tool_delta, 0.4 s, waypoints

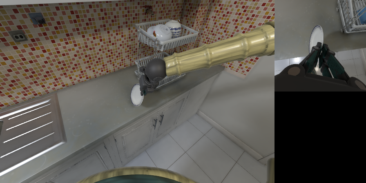R 35 431 485, -17 87 46, 98 9 20, 5. Base. Camera 1495, 0 67 74, 100 0 0

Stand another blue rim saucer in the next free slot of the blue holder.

R552638494492528491495 B500500500
